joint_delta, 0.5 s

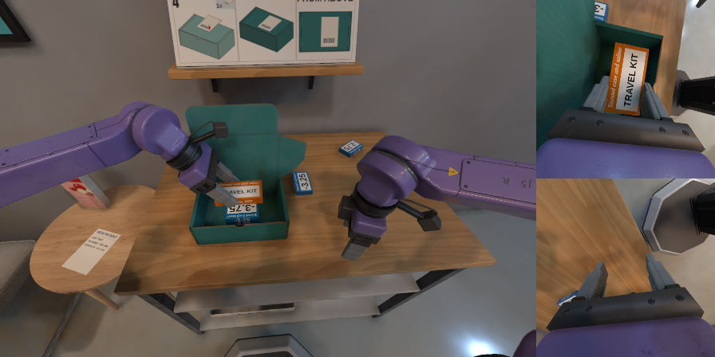R joints 142 65 59 137 83 106 144, 335 -205 77, 0 0 -100, -93 38 0, 68. L joints 117 48 78 110 106 75 -55, 454 53 124, 0 -55 -84, -100 0 0, 55. Torso joints 466. Base. Head -5 45. Camera 131 -7 484, 70 -6 -71, -8 -100 0

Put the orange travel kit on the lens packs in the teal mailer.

L450501471510476438504491 B500500500 E501500
